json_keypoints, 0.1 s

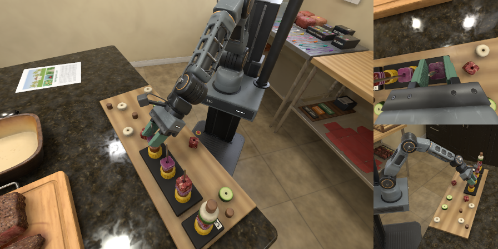R 644 -78 119, 62 -35 -70, -50 -87 0, 34. Base. Camera 908 151 552, -62 -27 -74, -45 89 5
{"arm": {"points": [569.7, -35.1, 203.3, 657.2, -54.0, 118.9, 630.2, -101.3, 119.0]}, "base": [0.0, 0.0, 0.000]}

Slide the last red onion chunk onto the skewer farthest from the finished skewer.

{"arm": {"points": [568.9, -35.0, 189.4, 659.6, -49.6, 105.8, 627.6, -105.6, 105.8]}}
